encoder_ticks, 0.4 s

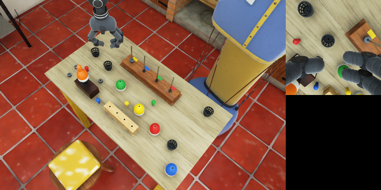R joints 120 52 -124 114 -74 13 3, 686 -354 198, -1 0 -100, -83 56 1, 27, tips 0 -26 158, 15 24 160, -15 24 160. Torso joints 735. Base. Camera 981 293 992, -30 -36 -88, -80 60 2
3409,2637,640,3348,1204,2192,2084,27,0,-26,158,15,24,160,-15,24,160,735,0,0,2048

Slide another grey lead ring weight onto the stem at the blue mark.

3356,2600,621,3199,1237,2190,1979,27,0,-26,158,15,24,160,-15,24,160,735,0,0,2048
